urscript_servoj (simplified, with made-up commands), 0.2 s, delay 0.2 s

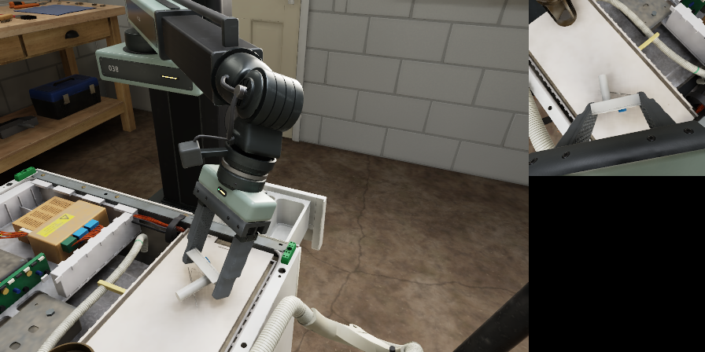R joints -48 296 -22 -87 75, 678 549 29, 32 -22 -92, -46 -89 6, 69. Torso joints 577. Camera 1009 766 426, -79 -32 -52, -39 92 2
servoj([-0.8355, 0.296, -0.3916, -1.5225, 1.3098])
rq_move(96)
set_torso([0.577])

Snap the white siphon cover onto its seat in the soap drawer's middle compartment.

servoj([-0.7990, 0.273, -0.2704, -1.4488, 1.0029])
rq_move(118)
set_torso([0.578])
